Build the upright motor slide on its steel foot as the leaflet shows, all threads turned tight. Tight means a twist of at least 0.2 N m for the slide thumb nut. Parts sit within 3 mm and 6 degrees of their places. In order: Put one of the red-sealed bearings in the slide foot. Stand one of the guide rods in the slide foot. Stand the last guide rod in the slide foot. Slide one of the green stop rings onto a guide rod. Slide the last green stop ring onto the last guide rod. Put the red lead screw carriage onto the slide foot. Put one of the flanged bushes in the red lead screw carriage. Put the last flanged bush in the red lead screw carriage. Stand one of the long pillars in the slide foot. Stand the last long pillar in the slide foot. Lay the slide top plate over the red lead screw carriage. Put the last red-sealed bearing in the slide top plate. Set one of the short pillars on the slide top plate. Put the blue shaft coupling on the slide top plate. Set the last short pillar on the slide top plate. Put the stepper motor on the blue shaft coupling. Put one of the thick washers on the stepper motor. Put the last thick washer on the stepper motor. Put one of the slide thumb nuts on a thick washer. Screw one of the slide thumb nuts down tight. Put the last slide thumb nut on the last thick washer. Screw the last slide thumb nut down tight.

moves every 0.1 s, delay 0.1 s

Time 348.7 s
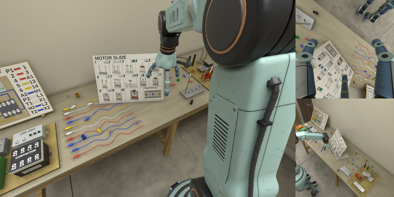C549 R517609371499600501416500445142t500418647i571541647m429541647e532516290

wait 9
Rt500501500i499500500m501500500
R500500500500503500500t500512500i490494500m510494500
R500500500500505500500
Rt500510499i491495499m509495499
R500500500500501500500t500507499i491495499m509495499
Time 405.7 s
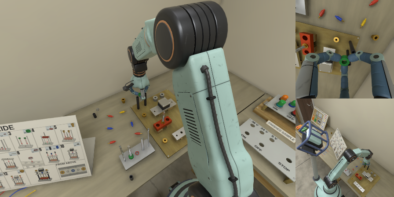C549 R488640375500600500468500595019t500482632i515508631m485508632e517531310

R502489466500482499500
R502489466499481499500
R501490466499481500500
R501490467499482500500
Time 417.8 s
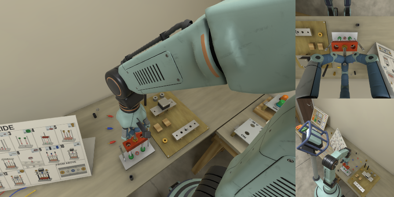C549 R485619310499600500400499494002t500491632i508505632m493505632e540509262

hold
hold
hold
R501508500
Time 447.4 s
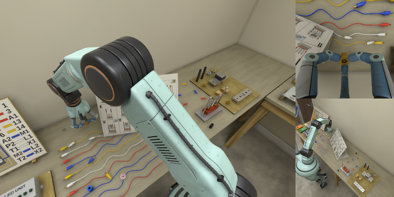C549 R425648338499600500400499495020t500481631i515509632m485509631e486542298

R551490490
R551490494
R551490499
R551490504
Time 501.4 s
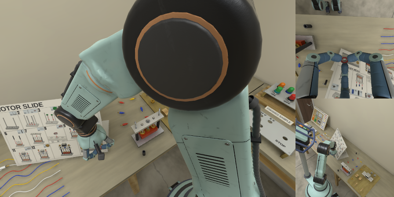C549 R452639304499600500400499491016t500484632i514507631m486508631e511517278

R540483529
R539483530
R539483530
R539483529
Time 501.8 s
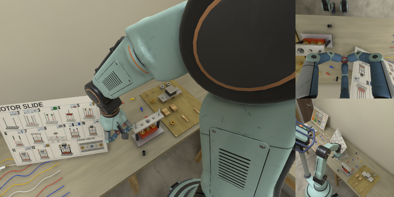C549 R470631317499600500400499491016t500484632i514507631m486508631e523513276

R540483530
R540485530
R537495528
R533510525500500499500
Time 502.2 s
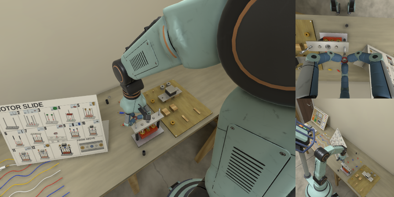C549 R487624330499600500400499491016t500484632i514507631m486508631e530511273

R524522519
R513529511m510491491
R505525504
R501512501
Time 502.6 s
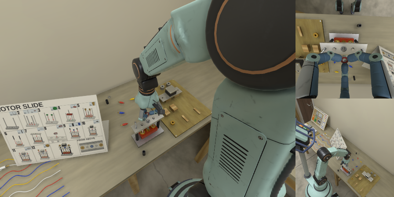C549 R498632338500600499400500491016t500484632i514507631m486508631e529513279

hold
hold
R500507499
R500514499
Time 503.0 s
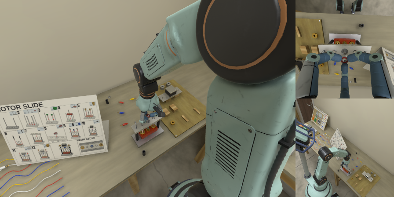C549 R498635338500600500400500491016t500484632i514507631m486508631e528514281

R500514499
R500511500
R500508500
R500507500
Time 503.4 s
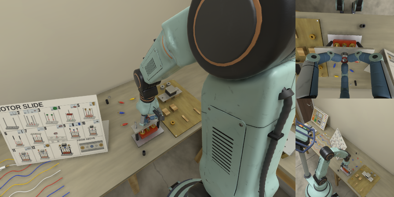C549 R498641338500600500400500491016t500484632i514507631m486508631e526515284

hold
hold
hold
R500504500
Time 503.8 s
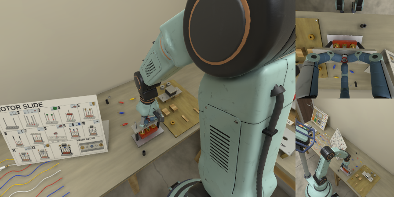C549 R498642338500600500400500491016t500484632i514507631m486508631e525516286

R500508500
R500506500
hold
hold
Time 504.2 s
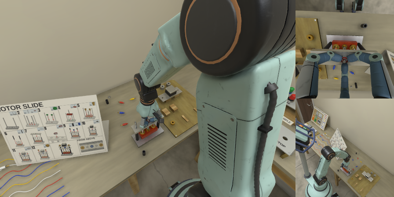C549 R498645338500600500400500491016t500484632i514507631m486508631e525516287

Rt500507495i492495495m507493494
Rt500502498i497498498m503497498
Rt500499500i501501500m499501500
Rt500497500i503502500m497502500
Rt500496500i504502500m496503500
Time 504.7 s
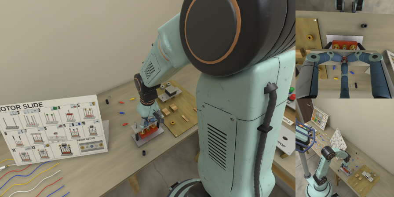C549 R498645338500600500400500491016t500483632i514507631m486507631e525516287

Ri504502501
Rt500497501i503502501m497502501
hold
R500499500
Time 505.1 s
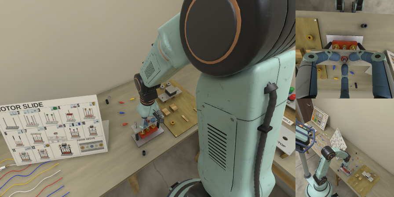C549 R498645338500600500400500491026t500479632i518510632m482510632e525516287

R500493500
R502486499500499500500
R511480494500496500500
R521477488500492500500
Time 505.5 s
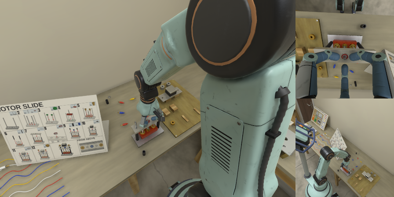C549 R499640337500600500401500489027t500478633i519510632m481511632e526515285

R530478483500489500500
R535482481499487500500
R528496485499489500500
R518508490500493500500
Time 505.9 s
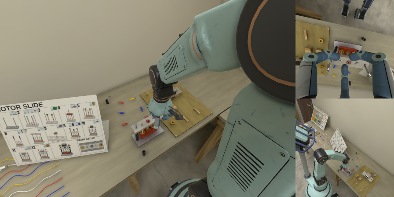C549 R512632330499600500404499473027t500478633i519510632m481511632e533511272

R508508496500497499500
R503503499
hold
hold
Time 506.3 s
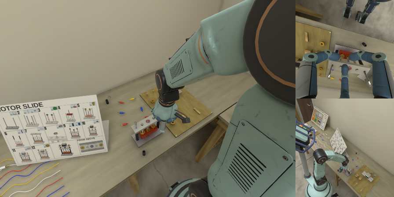C549 R516635328500600500405500469027t500478633i519510632m481511632e534510270

hold
B499503500
B498509500
B498515500
B497520499
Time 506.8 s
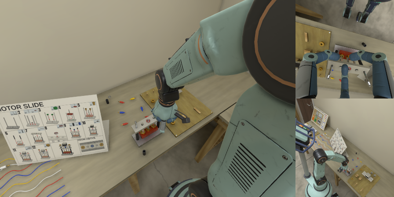C549 R515635328500600500405500469027t500478633i519510632m481511632e534511270

B496525499
B495529499
B494532499
B494534499
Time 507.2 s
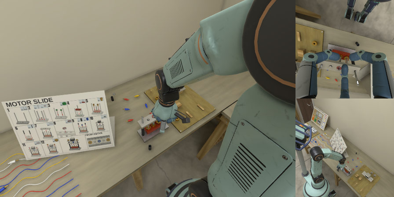C549 R515635328500600500405500469027t500478633i519510632m481511632e534510270

B494535499
B494535499
B494534499
B494532499
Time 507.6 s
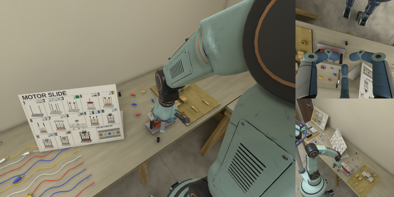C549 R516635329500600500405500469027t500478633i519510632m481511632e535510270

B495530499
B496526499
B496521499
B497515500
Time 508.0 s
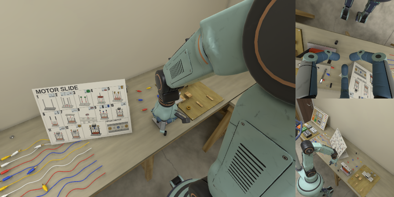C548 R516635329500600500405500469027t500478633i519510632m481511632e535510270

B498509500
hold
hold
hold
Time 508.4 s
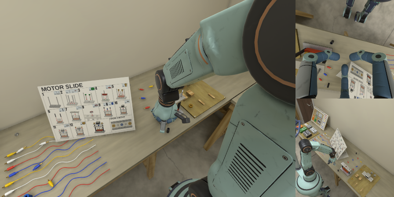C548 R516635329500600500405500469027t500478633i519510632m481511632e535510270

hold
hold
R503498504500498500500t500502500
R507498509500496500500t500501500i500500501m501500501
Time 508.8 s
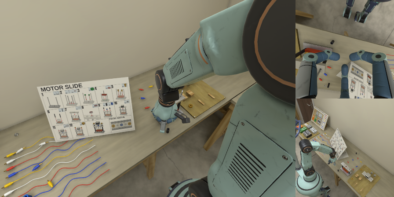C549 R516635329500600500405500469027t500478633i519510632m481511632e534510270

R510512514500494500500
R512528518500493500500
R514536521500492500500
R514538520500491500500
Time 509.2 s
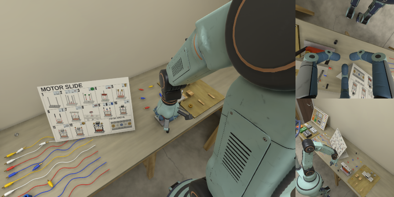C549 R520640334500600500408500461026t500479633i519510633m482511633e533512279

R513539517500492500500
R509537513501495500500
R505532507501497500500
R503526503
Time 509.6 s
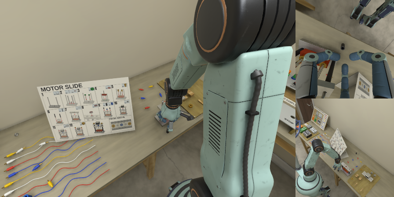C549 R525657342500600499413500451026t500479633i519510633m482511633e530520297

R501515501
hold
hold
hold
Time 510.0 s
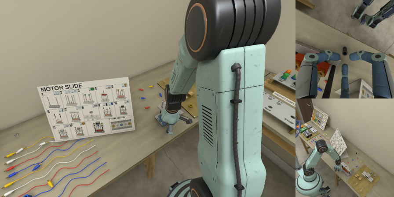C549 R526664343500600500413500450026t500479633i519510633m482511633e529524304

hold
R501508500
R502516500
R501520500
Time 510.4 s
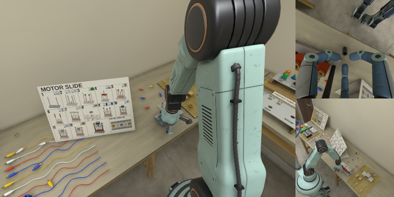C549 R526665343500600500413500450026t500479633i519510633m482511633e529524305

R500519500
R500515499500499500500
R500511499
R500506500
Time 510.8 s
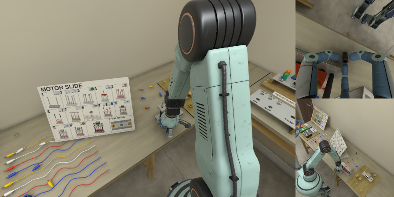C549 R526673343500600500413500450026t500479633i519510633m482511633e528529312

hold
hold
Rt500505500i495498500m505497500
hold
Ri495497500m505497500
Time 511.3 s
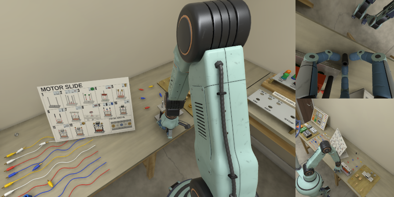C549 R526675343500600500414500450024t500480633i518510633m483510633e528530313

Rt500504500i495497499m505497499
Rt500504500i495497499m505497499
Rt500504500i495497500m505497500
Rt500501498i496498497m504497497
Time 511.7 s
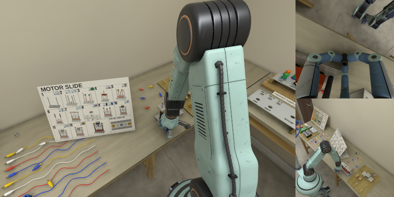C549 R526675343500600500414500450012t500485633i512507633m488507633e528530313

Rt500504496i492496494m507495494
R500500500t500507494i489494490m511493490
R500494500i491494493m510494492
R500486500
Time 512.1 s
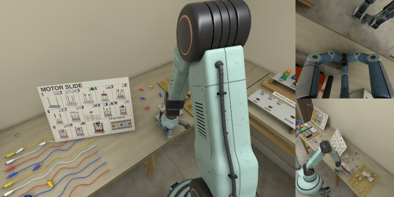C549 R526675343500600500414500450010t500485632i511506632m490506632e528530313

R500476500
R500467500m509494493
R500458500
R500452500
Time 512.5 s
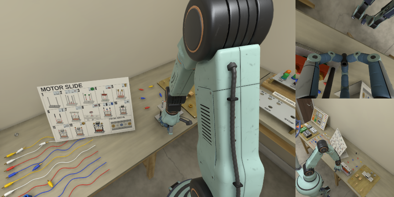C549 R526665343500600500414500450010t500486632i511506632m490506632e529524304

R500450502500502500500
R498451504500504500500
R495454510499510500500
R491457517499517500500
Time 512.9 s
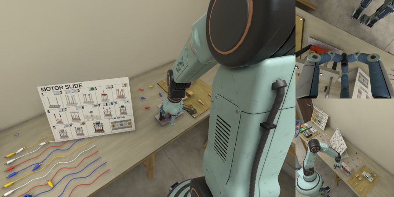C549 R526643343500600501412500452010t500486632i511506632m490506632e532515287

R489464522500521500500
R488471524500523499500
R487475524500524500500
R488478523500523500500
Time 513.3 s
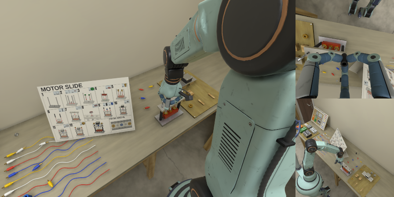C549 R521627352500600500402500480010t500486632i511506632m490506632e533513282

R490492518500519500500
R493506513500513500500
R497509507500507500500
hold
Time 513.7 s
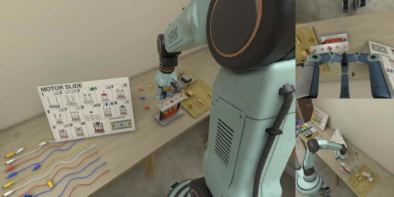C549 R517623359500600500400500508010t500486632i511506632m490506632e531515287

hold
hold
hold
R499505500
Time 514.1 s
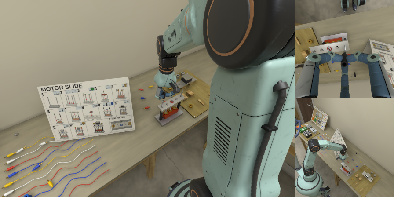C549 R517624360500600500401500511010t500486632i511506632m490506632e531515288

R498510499
R499510499
R500508500
R500507500
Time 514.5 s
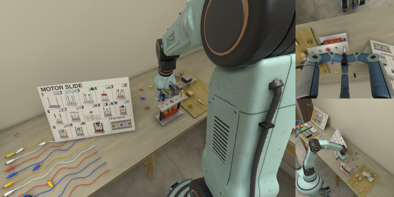C549 R516627360500600500401500510010t500486632i511506632m490506632e531516289

R500506500
hold
R500501500
hold
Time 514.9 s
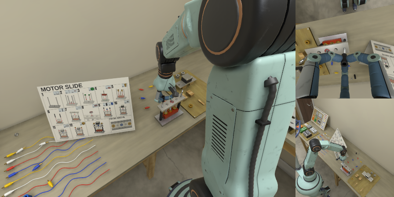C549 R516629360500600500401500510010t500486632i511506632m490506632e530517290

hold
R500508500
R500517500
R500522500
R500522500
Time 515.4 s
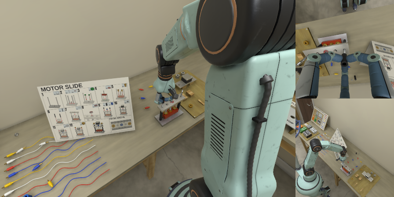C549 R516633360500600500401500510010t500486632i511506632m490506632e530518292

R500518499i492493493m509493492
R500512499
R500506500
R500502500
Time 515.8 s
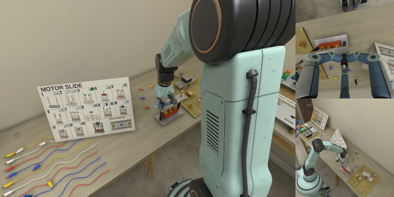C549 R516641360500600500401500510010t500485632i511506632m490506632e529520297

hold
hold
Rt500504498i496497497m504497497
Rt500501500i499500500m501500500
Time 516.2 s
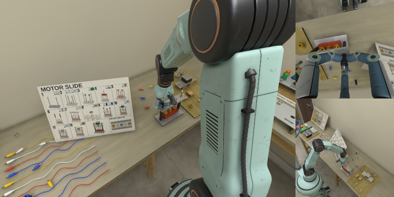C549 R516641360500600500401500510010t500485632i511506632m490506632e529520297

Rt500498500i502501500m498501500
Rt500496500i504502500m496502500
Rt500491500i508505500m491505500
Rt500491500m491505500
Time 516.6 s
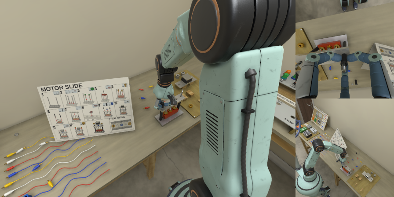C549 R516641360500600500401500510016t500482632i514507632m487508632e529520297

Rt500496500m494503500
hold
R500497500
R500491500
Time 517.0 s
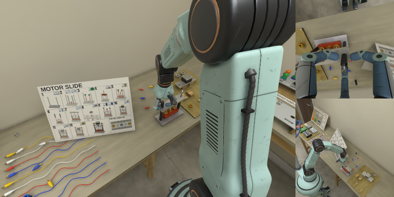C549 R516641360500600500401500510031t500476632i520511632m480512632e529520297

R499482500
R497471499
R489470493
R475477484500499500500
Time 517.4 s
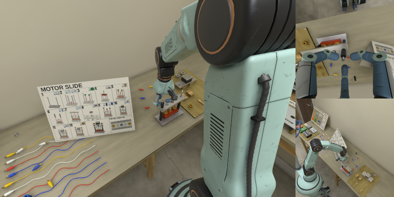C549 R515631359500600500401500510031t500476632i520511632m480512632e530518292

R464489477500498500500
R459501474
R458509473500499500500
R458511473499498501500
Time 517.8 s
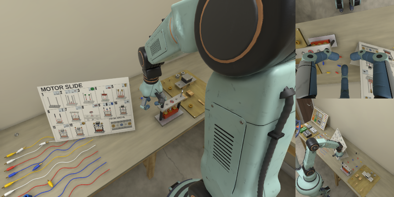C549 R499628349501600501400501509031t500476632i520511632m480512632e528515285

R458511473499498501500
R457511472
R458511472500499501500
R458511472500498501500
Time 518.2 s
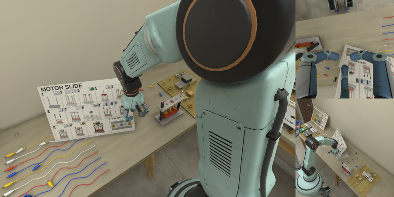C549 R481633337501600500400501506031t500476632i520511632m480512632e523516284

R458511473
R457511474500498501500
R457511473
R458511473499499501500
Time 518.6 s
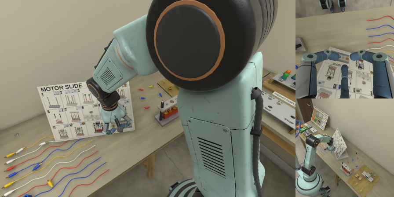C549 R462638324500600501400500504031t500476632i520511632m480512632e515518284

R458511473499498500500
R458510474
R457511473500498501500
R457511473
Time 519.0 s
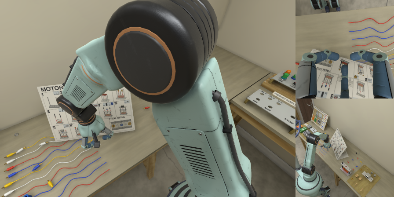C549 R444642312501600500400501502031t500476632i520511632m480512632e504522284

R458511473500499501500
R458511473500498501500
R457511473
R457511473499499501500
